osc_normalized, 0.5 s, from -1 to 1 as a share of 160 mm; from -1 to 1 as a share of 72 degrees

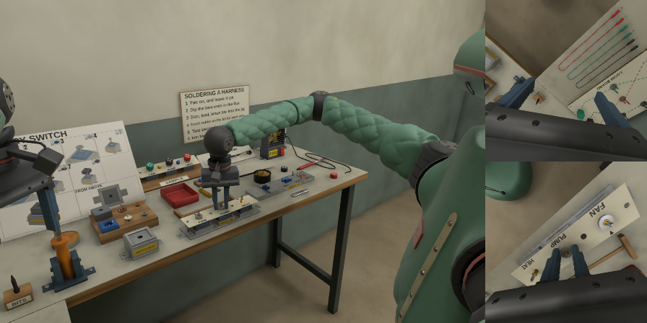R 659 -221 56, 0 0 -100, 88 48 0, 22. L 753 313 261, 0 0 -100, 0 100 0, 110. Base. Camera 324 563 535, 30 -88 -37, -95 -31 -1

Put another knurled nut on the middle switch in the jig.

[0.001, -0.001, -0.004, -0.001, 0.000, -0.394, 0.33, 0.000, 0.000, 0.000, 0.000, 0.000, 0.000, -1.00, 0.000, 0.000, 0.000]
